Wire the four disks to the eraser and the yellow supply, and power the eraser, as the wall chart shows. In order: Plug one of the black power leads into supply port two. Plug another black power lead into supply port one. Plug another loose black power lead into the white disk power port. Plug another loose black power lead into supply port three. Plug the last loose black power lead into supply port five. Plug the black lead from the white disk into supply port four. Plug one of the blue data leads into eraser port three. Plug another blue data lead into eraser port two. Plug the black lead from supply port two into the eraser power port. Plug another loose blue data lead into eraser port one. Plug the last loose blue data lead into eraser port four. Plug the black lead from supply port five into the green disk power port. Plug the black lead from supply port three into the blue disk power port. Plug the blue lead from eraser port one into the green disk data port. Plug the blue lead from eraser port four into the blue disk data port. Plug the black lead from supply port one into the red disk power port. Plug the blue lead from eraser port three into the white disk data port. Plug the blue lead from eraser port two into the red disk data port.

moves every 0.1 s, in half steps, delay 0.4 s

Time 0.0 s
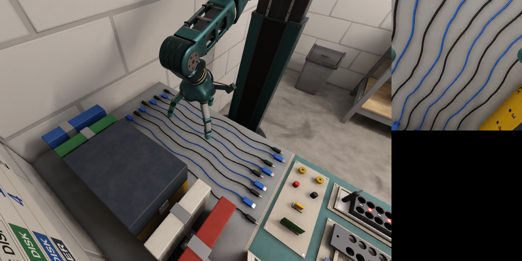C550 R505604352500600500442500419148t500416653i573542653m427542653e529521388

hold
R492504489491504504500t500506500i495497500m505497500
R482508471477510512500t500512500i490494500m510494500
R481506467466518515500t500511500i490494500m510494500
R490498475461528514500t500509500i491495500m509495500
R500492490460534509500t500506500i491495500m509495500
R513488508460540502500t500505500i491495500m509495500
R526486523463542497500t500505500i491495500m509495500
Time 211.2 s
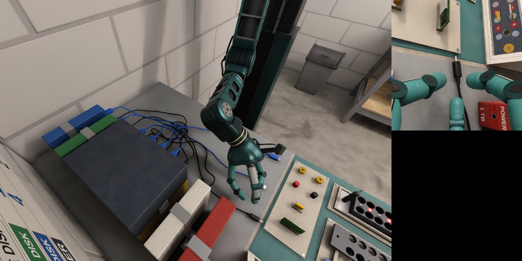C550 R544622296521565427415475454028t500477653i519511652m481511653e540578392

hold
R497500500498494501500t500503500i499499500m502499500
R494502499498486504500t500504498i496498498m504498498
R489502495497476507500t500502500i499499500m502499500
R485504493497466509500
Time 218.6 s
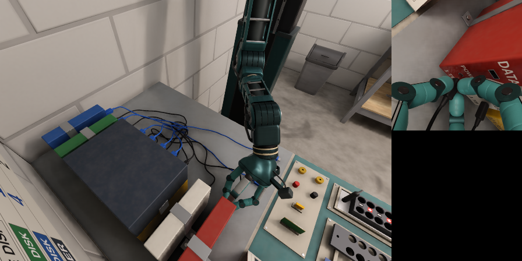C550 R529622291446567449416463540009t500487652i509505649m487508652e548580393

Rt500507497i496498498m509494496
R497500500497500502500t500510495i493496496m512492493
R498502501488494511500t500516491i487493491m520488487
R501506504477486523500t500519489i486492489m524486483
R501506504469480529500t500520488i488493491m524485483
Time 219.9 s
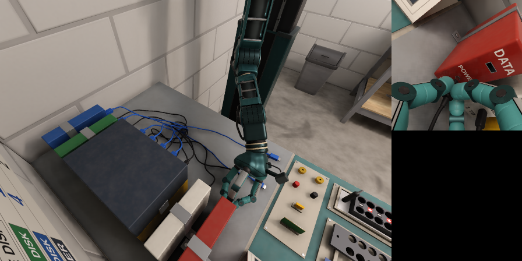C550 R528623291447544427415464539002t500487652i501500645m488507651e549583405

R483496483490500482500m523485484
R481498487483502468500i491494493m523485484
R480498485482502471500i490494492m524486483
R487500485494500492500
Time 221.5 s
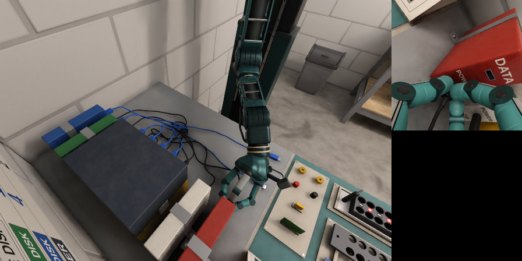C550 R528622290443542429419454538003t500486652i500500645m487508652e549582403

R519476531502494499500t500495500i510506504m496503501
R512484524503484500500t500495501i512507506
R508484529503472500500i512507506m496502501
R510480542504460499500t500498501i509505504
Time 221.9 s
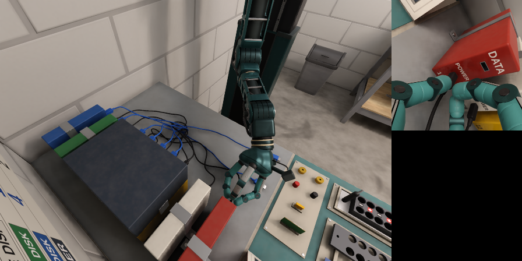C550 R531619294443542429419454538008t500484651i503502645m485508651e549583407

R514476551507452500500
R516476555507448500500t500499500
R517486556507444500500i502501501
R516502555507444500500
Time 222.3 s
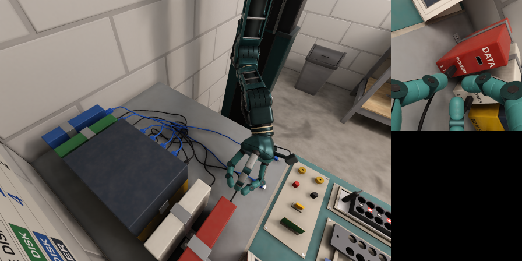C550 R534615301454544423415454525023t500479652i515509650m482511652e549584414

R515518553507444500500m500500501
R515530550509444499500
R515536543509444499500
R516538530509446499500
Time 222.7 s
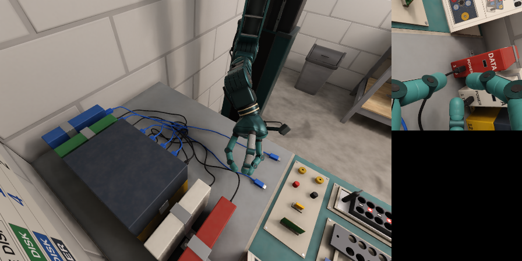C550 R538612312485548414412454489027t500478652i519511652m481511652e551584422

R517536510509448499500
R515532494507454500500
R514524485506466501500
R511514485506478501500
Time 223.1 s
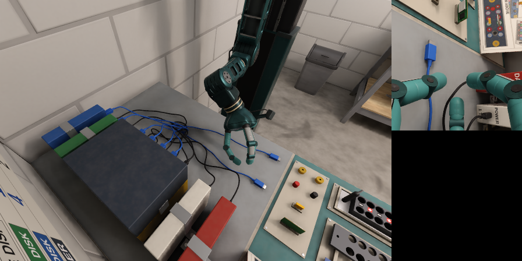C550 R543617322519552417423455454028t500478652i519511652m481511653e551584420

R506506491503488500500
hold
hold
hold
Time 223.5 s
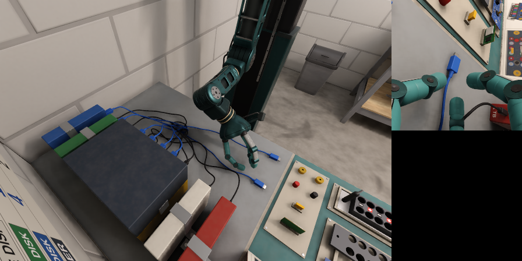C550 R547623321542555428440458432028t500478652i519511652m481511653e545583409

R504506488
R510510476
R518514466
R521516461500502500500
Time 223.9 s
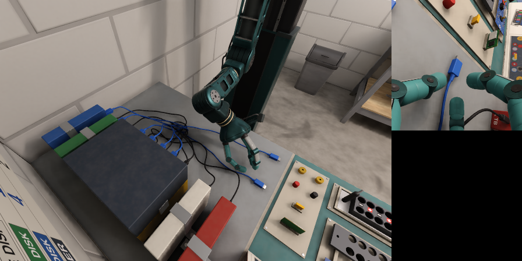C550 R547624320545556430442458430028t500478652i519511652m481511653e543583406

R522518465
R522516475
R516514484
R509512491
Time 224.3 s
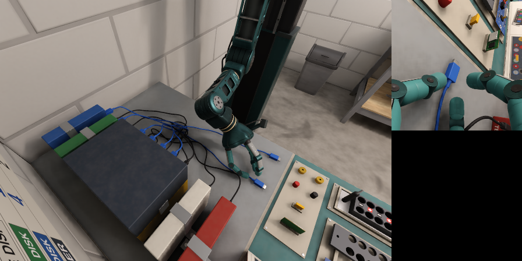C550 R550626315545556430442458430028t500478652i519511652m481511653e542582403

R503508498
Rm499501500
Rt500499501
Rt500501501i498499500m502499500
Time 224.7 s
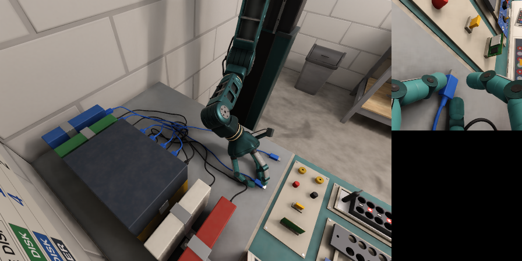C550 R554629310544556430441458430028t500478652i519511652m481511653e542581400

Rt500507501i496498500m504498500
Rt500504500
Rt500505500i496498500m504497500
Rt500499500i496498500m499500500
Ri496498500
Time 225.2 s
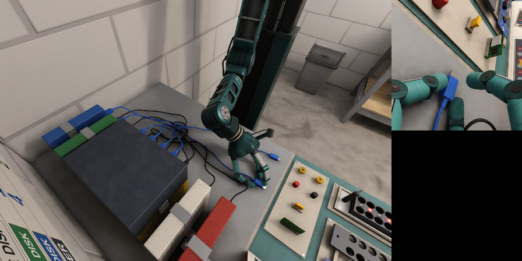C550 R554629310544555429441458431026t500479652i519511652m481511652e542581399

Rt500504498i497498498m505497498
Rt500509496i491495495m512493495
Rt500514494i486492491m518490491
Ri489494493m516491491
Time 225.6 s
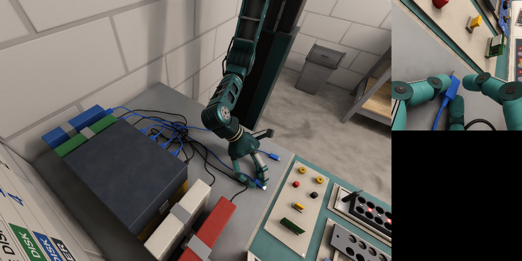C550 R554629310544555429441458431018t500483653i514508652m484509653e542581399

Rt500508497i499499500m510494496
Rt500507498i505503504m508495497
Rt500507497
Rm509495496
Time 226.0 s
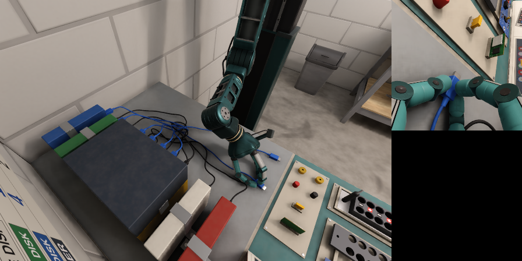C550 R554630310544556430441458430007t500484652i504502646m486508652e542581399

Rt500508497i501500500
R500500500
R500492500500506500500t500509496i498499498m511493494
R500482500500512500500t500508497i499500500m510494496
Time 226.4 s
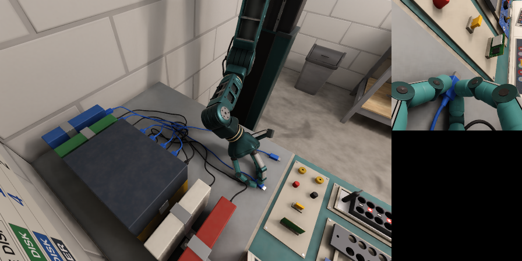C550 R554630310544556430441458430010t500484653i506504649m485508653e542581399

R498470501500524500500
R494462502500536500500
R488460504500546500500m510494495
R482462503500554500500
R480466502500556500500t500509496
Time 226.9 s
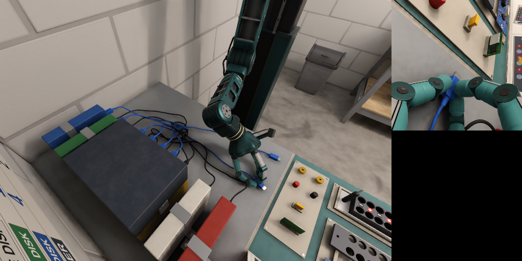C550 R554628310541556428439459433009t500484653i505503648m485508653e543582401

R477470502500558500500i498499499m511494494
R474470501500558500500i499500500m510494495
R474470501498558501500t500510496i499499500m511494495
R474470501498558501500t500509496m510494495
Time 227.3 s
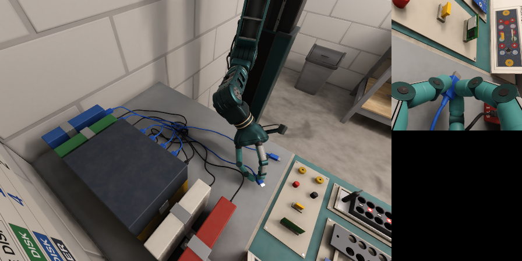C550 R551620310517556419421459454009t500484653i505503649m485508653e547584411

R472470502499558498500
R462472502499558498500i501500500
R447476501499556498500t500508496m509495495
R428486494500552500500m509495496
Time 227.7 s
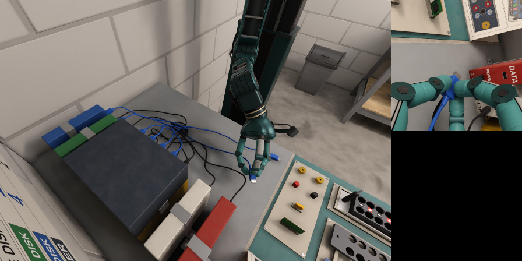C550 R545614311483556419410458489009t500484653i505503648m486508653e550584420

R417496490500544500500i501501501
R425506479500532500500m510494495
R438512475500520500500t500510496i498499499m513493494
R462510478t500508496i499500499m511494495
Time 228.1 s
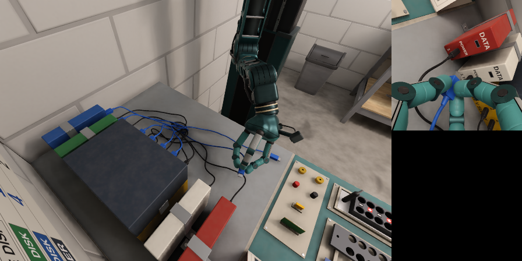C550 R536608311453556432413459526009t500484653i505503648m485508653e550584419

R481506484
hold
R499500498
hold
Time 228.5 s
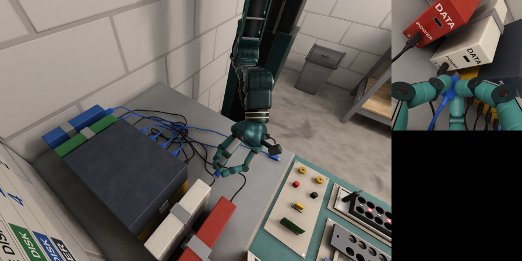C550 R520609308438556445422459546009t500485653i505503649m485509653e549584412

hold
R491500491
R486502483
R485502481500498500500
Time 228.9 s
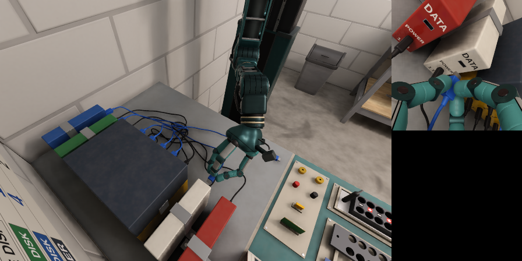C550 R518610306438556446422459547009t500484653i505503648m485508653e548583409

R491500487
R493500490
R495500493
R495500493
R495498493
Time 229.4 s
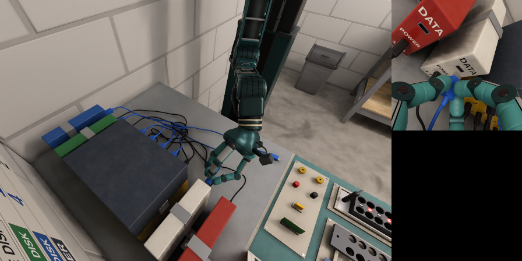C550 R516610303438556445422459547009t500484653i505503648m485508653e548583407

Rt500509497i499500500m512494495
Rt500508497i500500501m511494495
Rt500509496i498499499m513493493
Rt500510495i497498498m514492492
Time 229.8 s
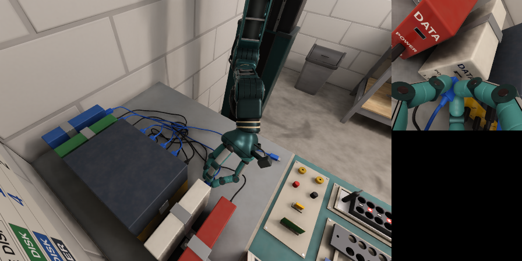C550 R515610302438556445421459546008t500485653i505503648m485508653e547583405

Rt500511495m515492492
Rt500512494i496498497m516491491
Rt500514493i495497497m518490490
R498500501t500515493i495497497m519489489
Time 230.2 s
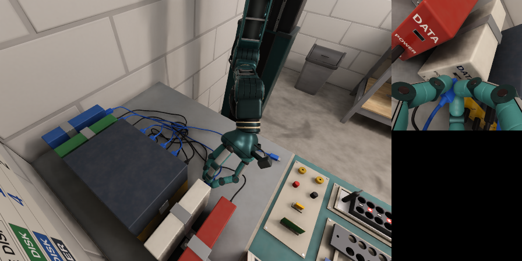C550 R515610301438556445421459546008t500485653i504503649m485508653e547583405

R502500506
R508502511t500514493i498499499m518490489
R514502517t500510495i504502502m513493493
R517500520i505503503m512493494
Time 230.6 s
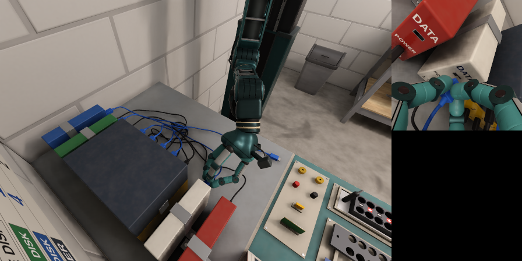C550 R515610301438556445421459546004t500485653i500500645m486508653e547583405

R514500520t500509496m511494495
R509498513t500507497i505503503m508495496
Ri503502502
Rm509495495
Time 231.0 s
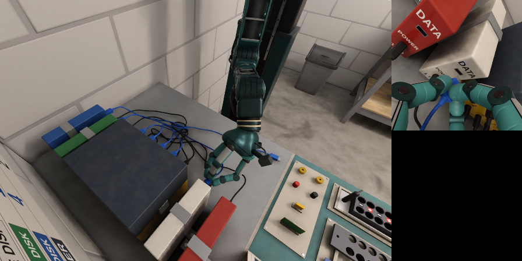C550 R516610303438556445422459546004t500485653i500500645m486508653e548583407

hold
R500500500
Rt500508497i499500500m510494495
hold
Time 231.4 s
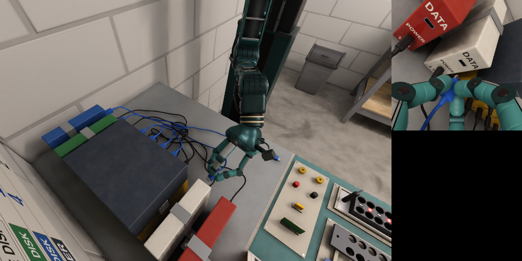C550 R518610306438556445422459546009t500485653i505503649m486508653e548583410

hold
hold
Rt500507497i501500500m509495496
hold
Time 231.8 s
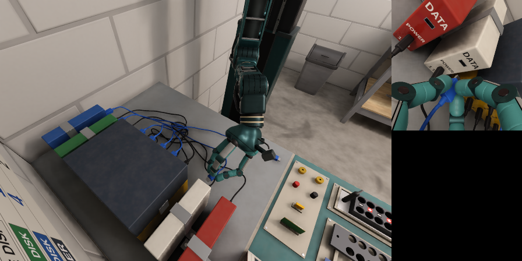C550 R518610306438556445422459546009t500485653i506503649m486508653e548583410

Rt500506497i502501500m508495496
hold
Ri501501501
R498500497498494501500t500508497i499499500m510495496
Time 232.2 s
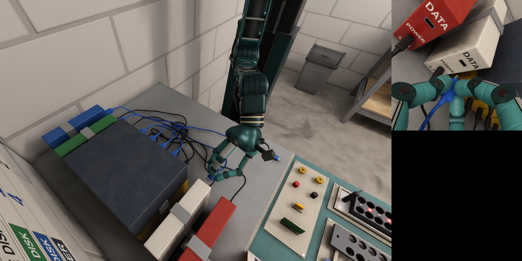C550 R518610306438556445422459546009t500485653i505503649m486508653e548583410

R493500493498482504500t500508496i498499499m510494495
R490500490499470506500
R488500486500466507500
R488500486499474506500
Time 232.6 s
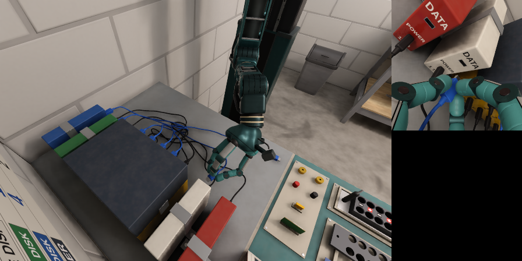C550 R518610306438556445422459546010t500484653i507504649m486508653e548583410

R490500490
R493500490
R496500491
R495500493
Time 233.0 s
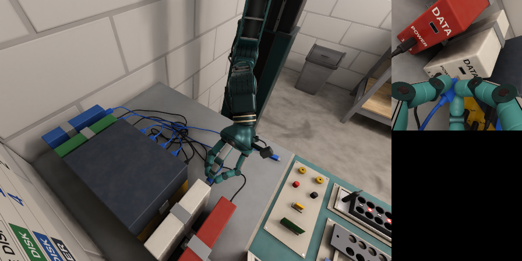C550 R516610304447553434416456532009t500485653i505503648m486508653e548583410

R494498495
Rt500509496i499499499m511494494
R497500495t500510496i497498499m513493493
Rt500512495i496497498m515492492
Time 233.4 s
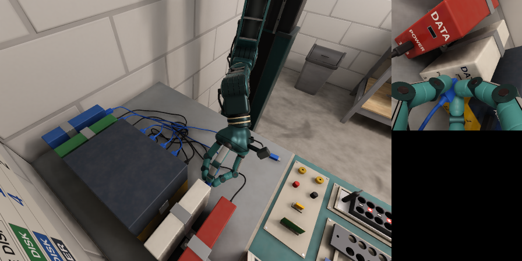C550 R515610302450553431415455528009t500485653i505503648m486508653e547583408

Rt500513494i495497497m516491491
Rt500514493i495497496m518490490
R494498495t500519490i491495493m523487485
R493496493500502500500m524486484
